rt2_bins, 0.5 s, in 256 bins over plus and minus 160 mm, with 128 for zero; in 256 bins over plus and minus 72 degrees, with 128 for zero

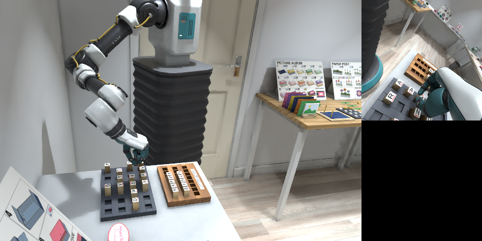R 345 -378 70, 2 4 -100, 34 94 4, 0, tips 16 38 122, 16 57 123, 7 44 71, -10 40 63, -21 39 57. Base. Camera 1031 -716 578, -73 55 -41, 57 82 7

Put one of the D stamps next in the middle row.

0 105 94 115 128 128 128 226 128 119 130 127 135 130 128 128 132 128 128 130 127 128 130 128 128 128
